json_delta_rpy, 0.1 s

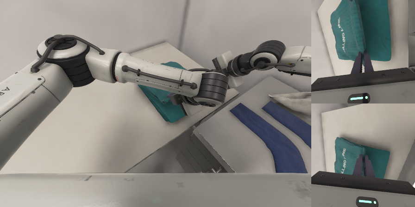R 556 -229 902, 48 31 -82, -69 -44 -57, 7. L 452 -68 902, 56 19 -81, -69 -44 -58, 7. Base. Head 0 54. Camera 143 0 1290, 58 0 -81, 0 -100 0

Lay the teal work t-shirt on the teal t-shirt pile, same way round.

{"right": {"position": {"x": -6.8, "y": -4.4, "z": -10.2}, "grip": 0.03}, "left": {"position": {"x": -6.6, "y": -4.3, "z": -10.2}, "grip": 0.04}}
